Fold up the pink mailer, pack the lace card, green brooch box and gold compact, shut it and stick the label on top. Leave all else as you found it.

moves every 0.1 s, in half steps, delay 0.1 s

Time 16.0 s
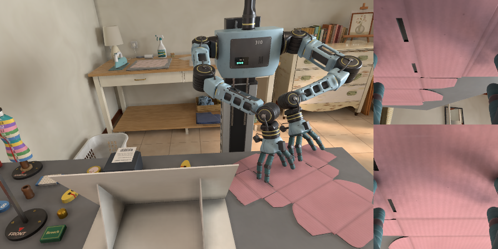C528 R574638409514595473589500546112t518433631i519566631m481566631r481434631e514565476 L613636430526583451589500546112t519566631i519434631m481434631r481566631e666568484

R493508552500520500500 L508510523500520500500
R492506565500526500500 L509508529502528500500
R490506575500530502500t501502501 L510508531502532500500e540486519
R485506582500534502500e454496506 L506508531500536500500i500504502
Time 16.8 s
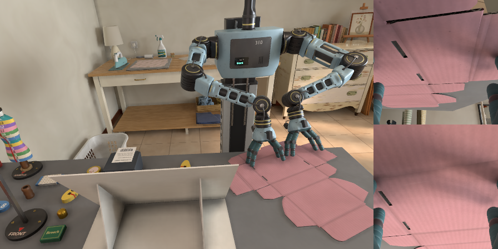C528 R570638428506595469598500518112t518433631i519568630m481566631r481434631e501564478 L612636437510583445598500518112t518567631i519431630m481434631r481566631e675566489

R461506562502530500500i500496502e464506513 L471508518502530500500t502498501i500506502
R463506552502526500500i500495502e468504512 L470508514500526498500
R472508536502518500500 L477508508500518498500t502497501i500506502
Ri500494502 Lt502496502
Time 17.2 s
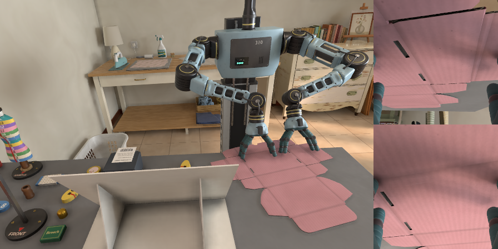C528 R564638438501595468600500502112t518435631i519568630m481566631r481434631e495565480 L608636439501583444600500502112t519569630i519433630m481434631r481566631e676565490

R490508510502506500500 Lt502495502i500506502
Ri500494503
Ri500493503 Lt501494502
Rt503499500 Lt501493503i500506503
R496498499502502500500i500492503 L497498496504498499500t501493503
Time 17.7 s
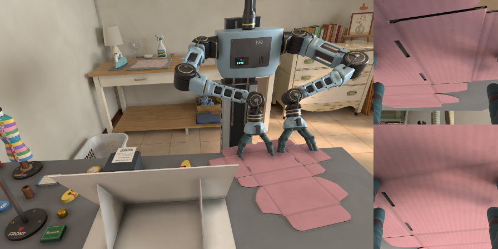C528 R563638439500595469600500499112t518436632i519568630m481566631r481434631e494564480 L607636439499583444600500499112t519569630i519433630m481434631r481566631e676565490

R496478491506498501500 L500480488510494498500t501492503
R499468474514494501500t503498500i500492503 L501468473516488499500
R504472455523486502500i500494502 L505470460525480501500t500495501
R508484444531482502500t499499500i500502499 L510484455529474503500t499502499i500498499
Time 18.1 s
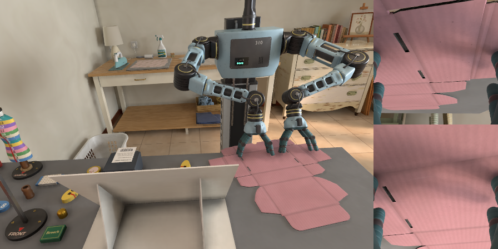C528 R563635436499596473600501501111t521434632i519562633m481566631r481434631e495563479 L607634437502586449600500503107t520562633i519438633m481434631r481566631e675563488

R510494435533478502500t498500499i500505498 L510498453531474502500t499505498i500496498
R513502437533480500500 L507514460527478503500
R510510443529482501500 L503530475i500497499
R508518458522486500500 L502534487509492502500
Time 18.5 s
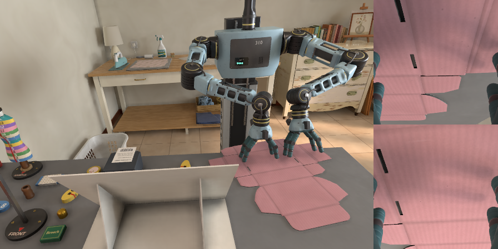C528 R564634428500599489599502511112t519434631i519564632m481566631r481434631e503563477 L608634431506592462599500515112t519565631i519436632m481434631r481566631e671563485

R504530477514490499500 L502526498
R501532494506496499500 L500512502500500500500
R496526509500504500500 L499508504500506498500
R492514522498512500500 L495508505500512500500
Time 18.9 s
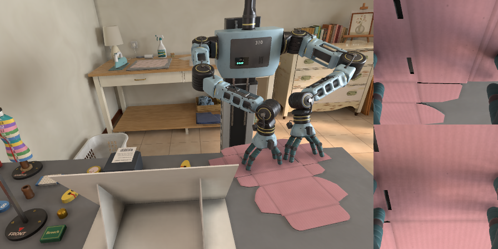C528 R566638423500600500598500518112t519434631i519566631m481566631r481434631e513565476 L609637429506594466598500518112t519566631i519433631m481434631r481566631e669564484

R488508533500518500500 L493508507500518500500i500501500
R488508543500522500500t500501501e460500503 L492508510500522498500
R484508546502522500500 L490508510500524498500
R484506546502522500500 L490508510500524498500t499498501
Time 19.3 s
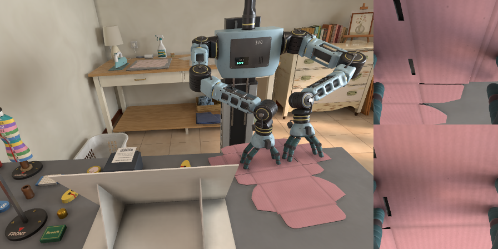C528 R564639427500600499600500509112t518433631i519567631m481567631r481433631e507565477 L608637430503594466600500510112t519567630i519433631m481434631r481566631e670564485

R486506543502520500500 L490506510500522498500e502494500
R490506534502516500500m500498501 L491506508500518498500t499497502i500503501
R492506524t500502501i500498501
Rr500501501 Lt500496502
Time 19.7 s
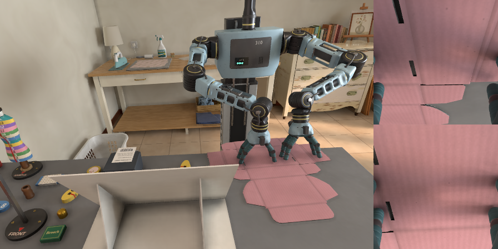C528 R562639433500600499600500499112t518433631i519567631m481567631r481433631e503565478 L606637431500594466600500499112t518568631i519432630m481434631r481566631e670563485

Rt501503501i500497501r500502501
R497508507500502500500 Li500504502
Rm500497501 Lt500495502
Ri500497501 Li500505502
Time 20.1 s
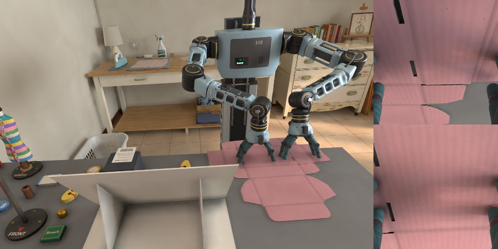C528 R562639434500600500600500498112t518433631i519567631m481567631r481433631e502565478 L606637431500594466600500498112t518568631i519432630m481434631r481566631e670563485

hold
Ri500496501 L501504504498502500500t500492501i500509501m500505500r500495500
L517476505500500510500t500486500i500514501m500512500r500488500
R499504506 L539442503498500521500i500514501m500512500r500488500
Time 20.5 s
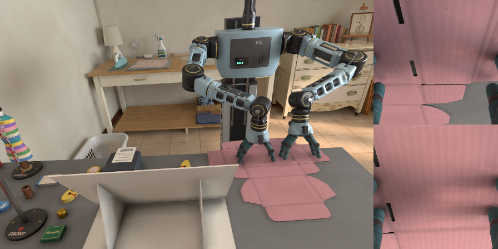C528 R562639434500600499600500497112t518434631i519567630m481567631r481433631e502565478 L606637431499594466600500498112t518566631i519434630m481436631r481564631e670563485

R503484514496500501500t501503501i500496502 L555418488496496533500t501488500i500512500m500511500r500489500
R509462525490498500500i500496502r500502501 L561412468493494540500t501489500i500511500m500511500r500489500
R520458543478496500500m500497501r500502500 L558424442492490546500t500488500i500511500m500511500r500489500
R529464560467496500500t500499500i500501500m500501500r500500499 L555438423491488549500t500497500i500505500m500504500r500496500
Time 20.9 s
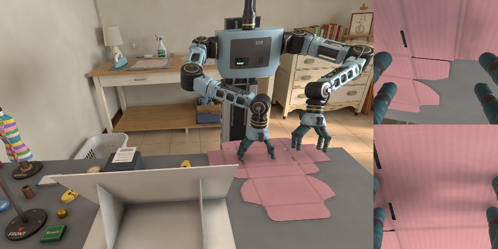C528 R563636435500600496600500498111t519436632i519564632m481565632r481435632e501564478 L614626428484592464598517500082t519548631i519450631m481450631r481550631e681559492

R536480573459494499500t499498499i500502499r500499499 L547456412491484550500t500486499i500523499m500522499r500478499
R537488579457494500500 L540470407492482552500t500498500i500504500m500504500r500496500
R536496583457494500500i500502499r500499500 L525488408495480552500t500498500i500502500
R532502584457496500500 L512504410499478551500
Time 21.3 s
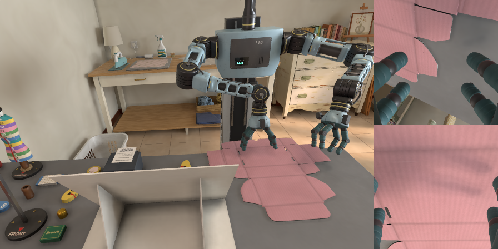C528 R569632447500596472600501501112t518434631i519565631m481566631r481434631e496562479 L621619413460581458588547508062t519540631i519462631m481461632r481539632e686559498

R526512574461498499500e516514499 L498518415503476550500e462538472
R520522561465498498500 L488528417505476550500
R512536543473498497500 L485532417508476551500
R505544526481500497500 L481536418510476551500
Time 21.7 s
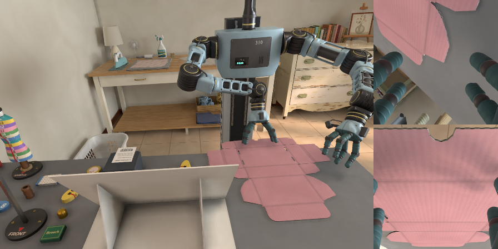C528 R573635457501588453600500502112t518434631i519566631m481566631r481434631e499565479 L621622398444569454570569519066t519541631i519459631m481458631r481542631e680566493

R502536512487500498500 L481536420510476551500
L476538425509478549500
R498510502498500500500 L460530449507484537500
L440520473
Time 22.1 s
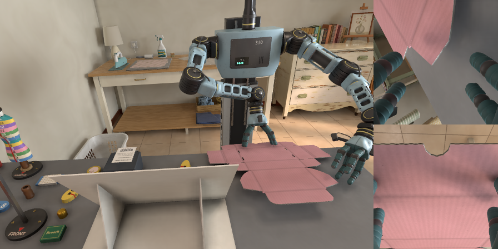C528 R573639458501585448600500502112t518434631i519566631m481566631r481434631e500568479 L618626386434556450549582529066t519541631i519459631m481458631r481542631e669574488

L425510492
R498498502t501500500 L423504500
R498482500504500499500t501500501 L440500503
R499462496510500500500
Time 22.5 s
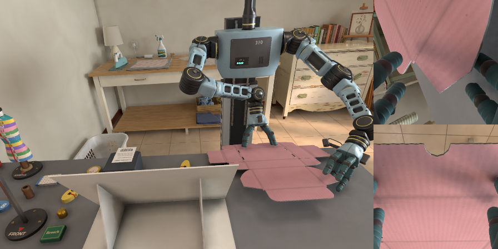C528 R573640458501586449600500502112t518434631i519566631m481566631r481434631e501568479 L608628384432553449542585531066t519541631i519459631m481458631r481542631e659577485

R499456482518500501500
R500460467527500501500 L494498503
R501476449535500500500
R502486436541500501500t500500499
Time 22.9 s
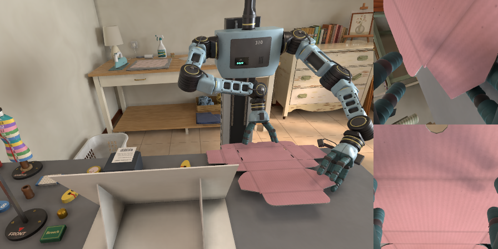C528 R573634455500591458600501502112t519434632i519566631m481566631r481434631e499565479 L605628384432553449542585531066t519542631i519459631m481458631r481542631e658577484

R501492429543500500500
R502494424545500500500
R501498427542500498500
R502502433538500497500
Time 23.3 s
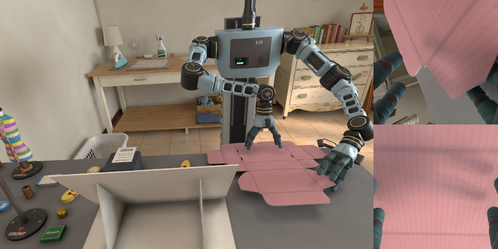C528 R574633443499599484600501502112t519434631i519566631m481566631r481434631e503563477 L605628384432553449542585531066t519542631i519459631m481458631r481542631e658577484

R500512447530500498500e551504492
R499524464522500498500e544510496
R498534478514500499500e536514499
R498542490
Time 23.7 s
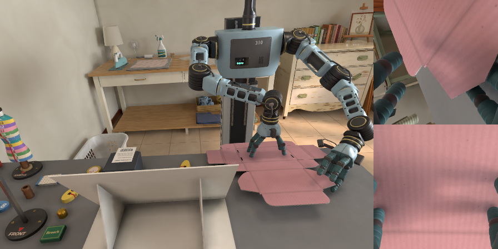C528 R574635436500600498600500503112t519434631i519566631m481566631r481434631e509563476 L605628384432553449542585531066t519542631i519459631m481458631r481542631e658577484

R500534498
R498522500
R498512502498500500500
hold
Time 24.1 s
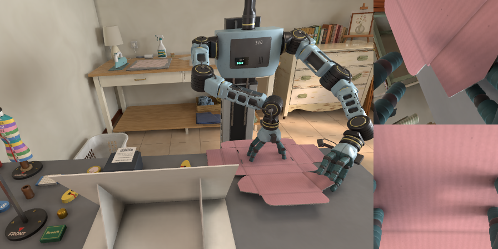C528 R574639435500600500600500503112t519433630i519566631m481566631r481433631e512565476 L605628384432553449542585531067t519542631i519459631m481458631r481542631e658577484

Rt499501501m500499500
Rr500502501
R496512503500502500500 L497486505495504507500t500499500
R491512506500504500500t499502501 L492460510488512521500t500499500
R489512508500506500500i500500501 L492434520478520537500t500498500e513518516
